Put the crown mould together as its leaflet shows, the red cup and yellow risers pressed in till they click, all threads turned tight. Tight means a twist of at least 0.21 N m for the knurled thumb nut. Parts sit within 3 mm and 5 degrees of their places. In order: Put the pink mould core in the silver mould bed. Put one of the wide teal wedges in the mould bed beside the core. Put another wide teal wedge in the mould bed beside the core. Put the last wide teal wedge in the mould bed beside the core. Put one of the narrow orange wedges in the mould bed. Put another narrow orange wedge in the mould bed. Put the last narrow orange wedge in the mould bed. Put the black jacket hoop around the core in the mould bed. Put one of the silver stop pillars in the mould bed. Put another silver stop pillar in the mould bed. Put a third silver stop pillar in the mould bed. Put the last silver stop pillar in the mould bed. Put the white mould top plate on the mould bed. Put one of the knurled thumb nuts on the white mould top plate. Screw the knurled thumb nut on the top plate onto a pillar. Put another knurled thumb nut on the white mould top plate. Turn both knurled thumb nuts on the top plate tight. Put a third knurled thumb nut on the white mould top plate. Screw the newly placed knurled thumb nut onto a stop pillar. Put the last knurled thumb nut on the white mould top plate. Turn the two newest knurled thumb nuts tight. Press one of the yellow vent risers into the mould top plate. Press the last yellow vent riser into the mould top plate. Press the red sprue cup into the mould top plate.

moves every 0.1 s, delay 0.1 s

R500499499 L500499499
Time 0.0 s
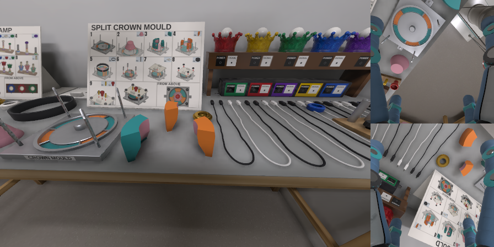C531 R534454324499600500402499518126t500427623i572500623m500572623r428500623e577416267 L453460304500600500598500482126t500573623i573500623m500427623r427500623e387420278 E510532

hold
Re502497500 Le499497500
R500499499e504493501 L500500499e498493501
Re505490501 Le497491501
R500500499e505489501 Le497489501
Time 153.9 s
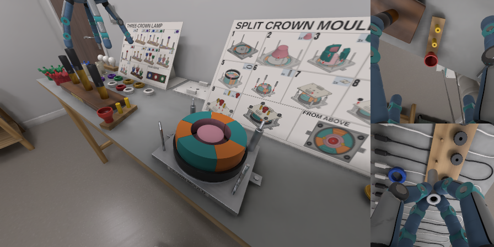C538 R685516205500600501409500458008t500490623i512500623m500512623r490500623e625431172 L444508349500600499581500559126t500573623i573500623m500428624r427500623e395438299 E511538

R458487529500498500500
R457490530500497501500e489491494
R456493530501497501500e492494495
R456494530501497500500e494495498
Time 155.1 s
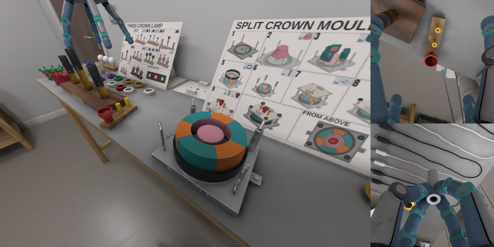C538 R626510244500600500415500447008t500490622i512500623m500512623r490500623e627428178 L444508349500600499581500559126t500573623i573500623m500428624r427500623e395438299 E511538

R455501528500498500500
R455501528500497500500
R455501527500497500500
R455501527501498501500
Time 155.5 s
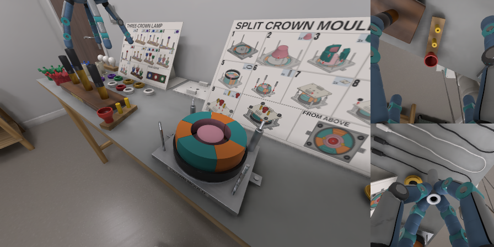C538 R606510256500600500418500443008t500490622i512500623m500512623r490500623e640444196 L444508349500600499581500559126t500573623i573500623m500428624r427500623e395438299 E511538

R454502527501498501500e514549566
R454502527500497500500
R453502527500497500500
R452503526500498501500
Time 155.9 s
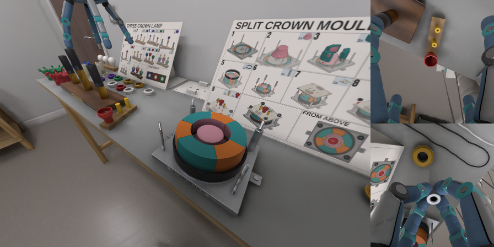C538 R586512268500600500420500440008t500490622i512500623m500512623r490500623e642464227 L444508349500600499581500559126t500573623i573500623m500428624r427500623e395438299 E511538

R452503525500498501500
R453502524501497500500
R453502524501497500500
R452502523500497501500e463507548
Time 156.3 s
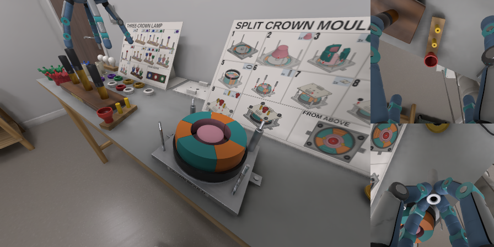C538 R565513280500600500423500437008t500490622i512500623m500512623r490500623e629473254 L444508349500600499581500559126t500573623i573500623m500428624r427500623e395438299 E511538

R452502523500497501500e460494543
R452502523501497500500e458492539
R452502522501497500500e458498534
R452503520500497501500
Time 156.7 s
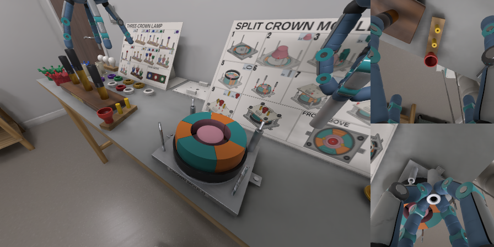C538 R544515290500600500426500433008t500490622i512500623m500512623r490500623e610471272 L444508349500600499581500559126t500573623i573500623m500428624r427500623e395438299 E511538

R451502520500497501500
R450503518500497500500
R450503517501498500500
R450502515501498500500
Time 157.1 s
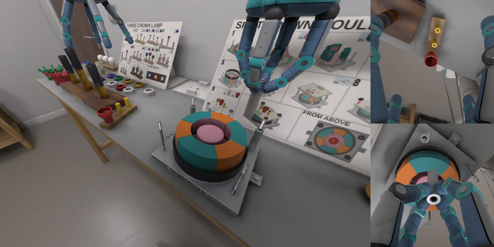C538 R522516299500600499429500430008t500490622i512500623m500512623r490500623e589471282 L444508349500600499581500559126t500573623i573500623m500428624r427500623e395438299 E511538

R449502512501498501500
R448503509501498501500
R449503502
R454503495
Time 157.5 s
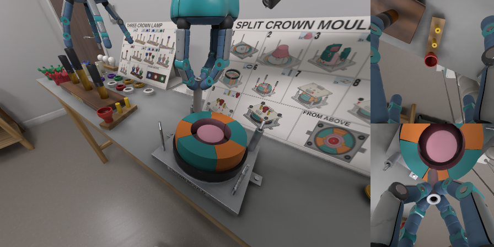C538 R499518304500600500430500428008t500490622i512500623m500512623r490500623e567471285 L444508349500600499581500559126t500573623i573500623m500428624r427500623e395438299 E511538

R467503489
R481502487
R492500491
hold
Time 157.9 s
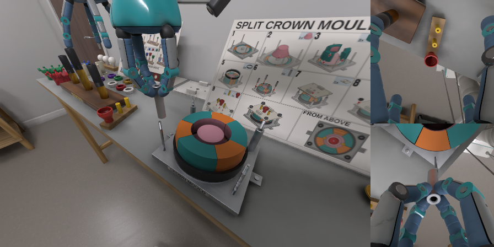C538 R486520300500600500431500428008t500490622i512500623m500512623r490500623e558471285 L444508349500600499581500559126t500573623i573500623m500428624r427500623e395438299 E511538

hold
hold
hold
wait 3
R500501498499500500500
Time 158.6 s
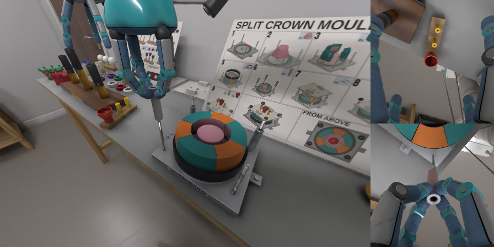C538 R486520300499600500431500428008t500490622i512500623m500512623r490500623e558471285 L444508349500600499581500559126t500573623i573500623m500428624r427500623e395438299 E511538

R500503499498500500500
R500503499498500500500
R500503499
R500503499
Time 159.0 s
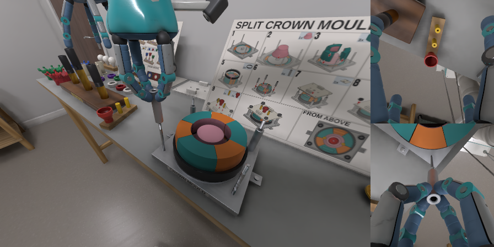C538 R486522299499600498430498428008t500490622i512500623m500512623r490500623e558472285 L444508349500600499581500559126t500573623i573500623m500428624r427500623e395438299 E511538

R500503499
hold
R500500499
hold
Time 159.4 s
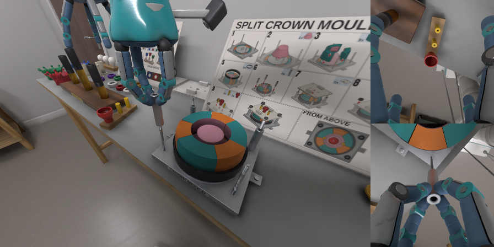C538 R486523299499600498430498428008t500490622i512500623m500512623r490500623e558473285 L444508349500600499581500559126t500573623i573500623m500428624r427500623e395438299 E511538

hold
R500504499
R500511499
R500518499
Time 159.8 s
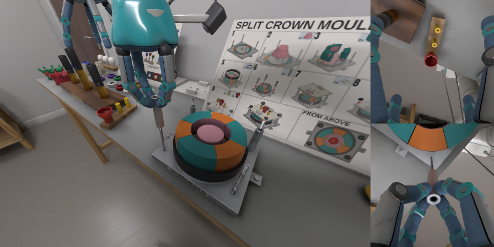C538 R486526299499600498430498428008t500490622i512500623m500512623r490500623e558475285 L444508349500600499581500559126t500573623i573500623m500428624r427500623e395438299 E511538

R500524499
R500527499
R499527499
R500521500
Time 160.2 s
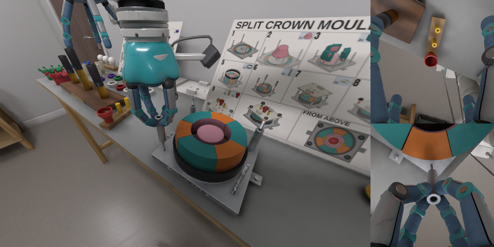C538 R486538300499600498430498428008t500490622i512500623m500512623r490500623e557481284 L444508349500600499581500559126t500573623i573500623m500428624r427500623e395438299 E511538

R500516499
R500510499
R500506499
R500503499
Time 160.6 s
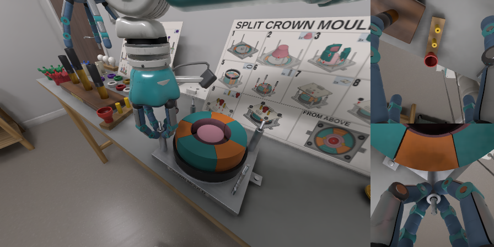C538 R486543300499600498430498428008t500490622i512500623m500512623r490500623e557484283 L444508349500600499581500559126t500573623i573500623m500428624r427500623e395438299 E511538

hold
R500500499
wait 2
Rt500511494i483500491m501483491r517500490
Rt500499500i499500500m500499500r501500500
Rt500498500i501500500m500501500r499500500
Rt500498500i502500500m500503500r498500500
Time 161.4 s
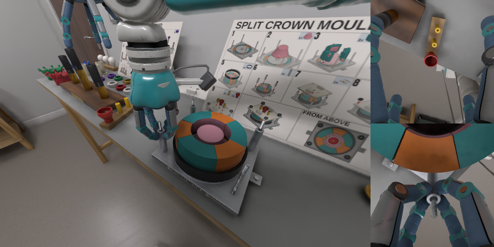C538 R486543300499600498430498428012t500488623i513500624m500514624r488500624e557484283 L444508349500600499581500559126t500573623i573500623m500428624r427500623e395438299 E511538

Rt500497499i503500499m500503499r497500499
Rt500492499i508500499m500508499r491500499
Rt500492500i508500500m500507500
Ri505500500m500504500
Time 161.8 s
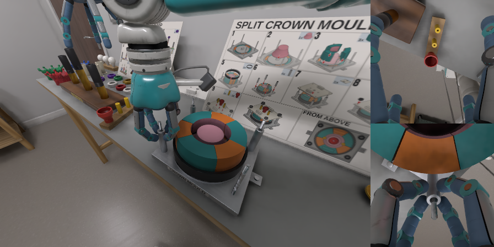C538 R486544300499600498430498428024t500482622i519500623m500519623r482500623e557484283 L444508349500600499581500559126t500573623i573500623m500428624r427500623e395438299 E511538

hold
hold
hold
hold
R500494499
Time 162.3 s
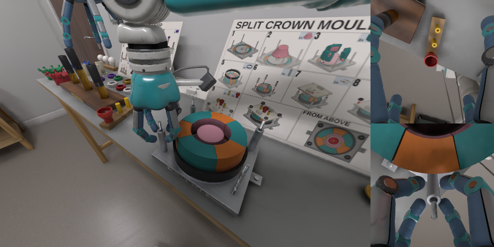C538 R486544300499600498430498428028t500479623i521500623m500521623r479500623e557484283 L444508349500600499581500559126t500573623i573500623m500428624r427500623e395438299 E511538

R500486499
R504477499
R510469498
R517462496500499500500
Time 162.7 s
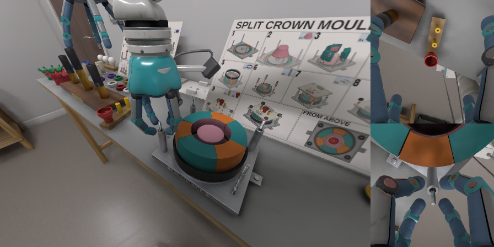C538 R489535299499600498430498428028t500479623i521500623m500521623r479500623e560479284 L444508349501600499581500559126t500573623i573500623m500428624r427500623e395438299 E511538

R525459493
R532460490
R537464488e536488499
R541470486
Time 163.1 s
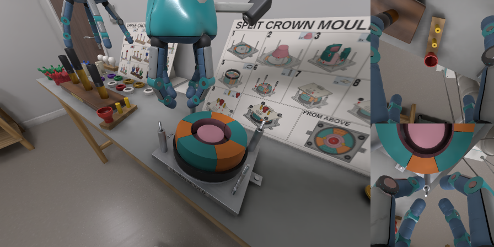C538 R502518296499600498431498428028t500479623i521500623m500521623r479500623e574472285 L444508349501600499581500559126t500573623i573500623m500428624r427500623e395438299 E511538

R545476484500499500500
R547480482e546485489
R548484481e547480485
R547488481500499499500e548485481
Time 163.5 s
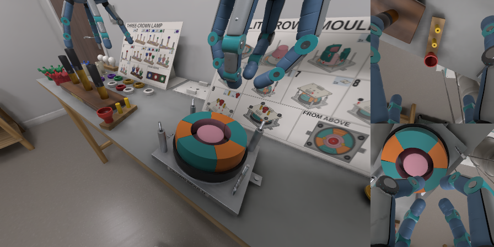C538 R522509289499600499432498427028t500479623i521500623m500521623r479500623e595465280 L444508349500600499581500559126t500573623i573500623m500428624r427500623e395438299 E511538

R548491481
R549492481499499500500
R549495480499499500500
R549497480500499499500
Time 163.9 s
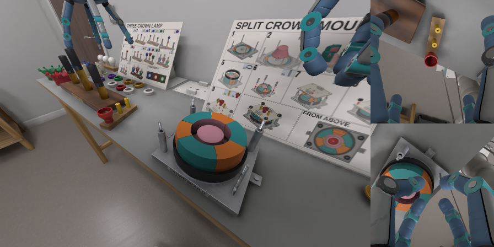C538 R544507280499600498433498426028t500479623i521500623m500521623r479500623e616463268 L444508349500600499581500559126t500573623i573500623m500428624r427500623e395438299 E511538

R549498480500499499500
R549499480
R549501480500499500500
R548502480
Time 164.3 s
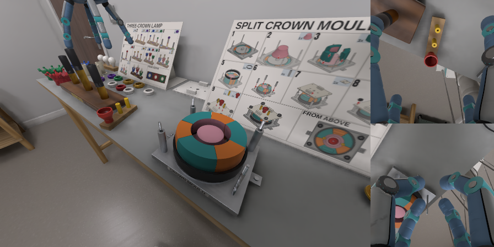C538 R566507272499600499434499425028t500479623i521500623m500521623r479500623e634462246 L444508349501600499581500559126t500573623i573500623m500428624r427500623e395438299 E511538

R548502479500499499500
R548503479
R548504479500499500500
R549504479
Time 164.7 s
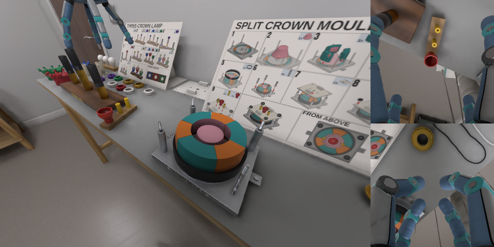C538 R588509263499600499435499424028t500479623i521500623m500521623r479500623e643455216 L444508349500600499581500559126t500573623i573500623m500428624r427500623e395438299 E511538

R549504479500499499500
R548505479
R547505478500499500500
R548506478500498500500
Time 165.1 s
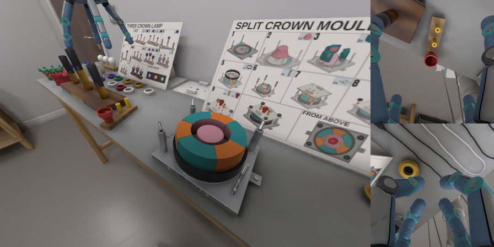C538 R609512254499600500436499423028t500479623i521500623m500521623r479500623e637439190 L444508349500600499581500559126t500573623i573500623m500428624r427500623e395438299 E511538

R548506478
R548506478
R547507478500499500500
R546508477
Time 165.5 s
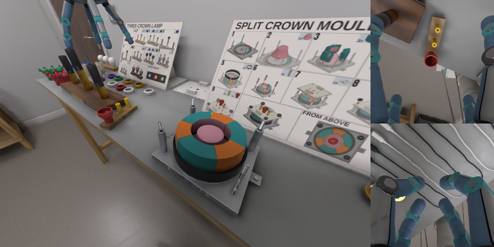C538 R631515245499600500437499422028t500479623i521500623m500521623r479500623e629430180 L444508349500600499581500559126t500573623i573500623m500428624r427500623e395438299 E511538

R546508477
R547507477500498499500
R546508476
R545508475500499500500e502506497
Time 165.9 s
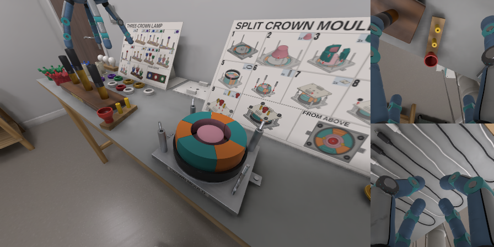C538 R651519235500600500438500421028t500479623i521500623m500521623r479500623e627428177 L444508349500600499581500559126t500573623i573500623m500428624r427500623e395438299 E511538

R545508475500499500500
R545508475
R545509474500499500500
R544509473
